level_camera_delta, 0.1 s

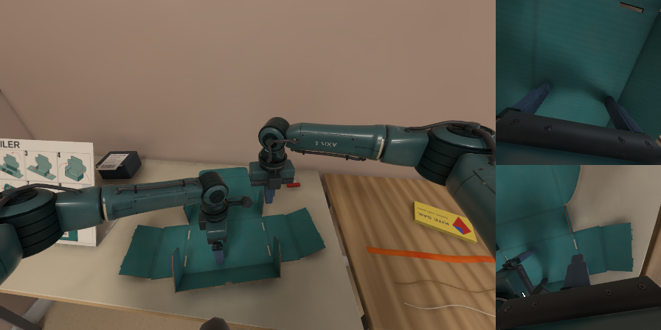R 60 404 404, 0 100 3, 99 0 12, 0. L -81 511 337, 0 100 0, 12 0 -99, 103. Base. Camera 526, 0 58 82, 100 0 0

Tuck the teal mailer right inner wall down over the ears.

R493502554504500500500 L499515498500500500501 B500500500
